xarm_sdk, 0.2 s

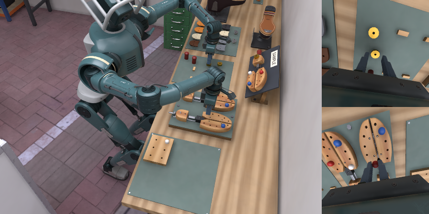R 520 -113 92, -1 -1 -100, 5 -100 0, 17. L 433 307 42, 1 0 -100, 5 -100 0, 37. Base. Camera 605 -991 1058, -23 63 -74, 94 33 -1
right.set_servo_cartesian([519.5, -113.3, 91.8, 179.7, 0.6, 2.6])
right.set_gripper_position(135)
left.set_servo_cartesian([433.1, 307.1, 41.8, 180.0, -0.3, 3.0])
left.set_gripper_position(283)
base.move(0.0, 0.0, 0.0)

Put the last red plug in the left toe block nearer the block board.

right.set_servo_cartesian([537.1, -91.2, 77.8, 179.8, 0.1, 2.6])
right.set_gripper_position(0)
left.set_servo_cartesian([433.1, 306.7, 41.8, 179.9, -0.3, 3.0])
base.move(0.1, 0.0, 0.0)
